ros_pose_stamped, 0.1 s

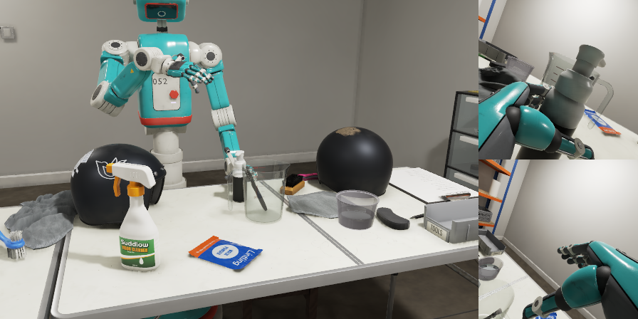R 445 48 353, 19 66 -73, 83 28 47, 63, tips 10 -8 81, 14 69 82, 3 70 83, -8 70 80, -19 69 68. L 379 163 79, 77 -64 -5, -63 -75 -21, 63, tips 10 8 81, 14 -69 82, 3 -70 83, -9 -70 80, -18 -68 68. Camera 1495 -176 468, -92 28 -28, 29 96 0
right_pose: {position: {x: 0.4450, y: 0.0480, z: 0.3531}, orientation: {x: -0.482, y: -0.794, z: -0.357, w: 0.096}}
right_gripper: {position: 0.0634}
right_thumb: {thumb_x: 0.0098, thumb_y: -0.0076, thumb_z: 0.0813}
right_index: {index_x: 0.0139, index_y: 0.0694, index_z: 0.0821}
right_middle: {middle_x: 0.0026, middle_y: 0.0698, middle_z: 0.0827}
right_ring: {ring_x: -0.0083, ring_y: 0.0701, ring_z: 0.0803}
right_little: {little_x: -0.0186, little_y: 0.0686, little_z: 0.0676}
left_pose: {position: {x: 0.3791, y: 0.1627, z: 0.0788}, orientation: {x: 0.652, y: -0.315, z: 0.670, w: 0.165}}
left_gripper: {position: 0.0634}
left_thumb: {thumb_x: 0.0098, thumb_y: 0.0080, thumb_z: 0.0812}
left_index: {index_x: 0.0143, index_y: -0.0692, index_z: 0.0822}
left_middle: {middle_x: 0.0029, middle_y: -0.0697, middle_z: 0.0826}
left_ring: {ring_x: -0.0085, ring_y: -0.0698, ring_z: 0.0802}
left_little: {little_x: -0.0185, little_y: -0.0682, little_z: 0.0679}

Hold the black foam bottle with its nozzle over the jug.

right_pose: {position: {x: 0.4451, y: 0.0481, z: 0.3530}, orientation: {x: -0.482, y: -0.794, z: -0.357, w: 0.096}}
left_pose: {position: {x: 0.3910, y: 0.1535, z: 0.0766}, orientation: {x: 0.653, y: -0.315, z: 0.669, w: 0.165}}
left_thumb: {thumb_x: 0.0098, thumb_y: 0.0082, thumb_z: 0.0813}
left_index: {index_x: 0.0142, index_y: -0.0693, index_z: 0.0822}
left_middle: {middle_x: 0.0030, middle_y: -0.0694, middle_z: 0.0824}
left_ring: {ring_x: -0.0085, ring_y: -0.0699, ring_z: 0.0802}
left_little: {little_x: -0.0187, little_y: -0.0680, little_z: 0.0681}
